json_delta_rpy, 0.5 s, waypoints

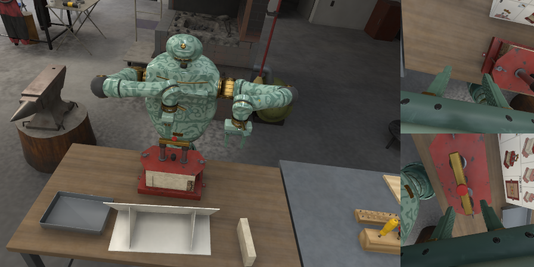R 407 -23 337, 0 0 -100, 100 0 0, 48. L 428 269 323, 0 1 -100, 1 -100 -1, 58. Base. Camera 1342 89 1108, -78 2 -63, -6 99 10

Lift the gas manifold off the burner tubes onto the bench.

{"right": {"position": {"x": -3.8, "y": 2.4, "z": -72.4}, "rotation": {"roll": 0.0, "pitch": 0.0, "yaw": -0.5}}, "left": {"position": {"x": -0.1, "y": -0.2, "z": 0.0}}, "base": {"forward": 0.1, "left": -0.2, "turn_left": 0.0}}
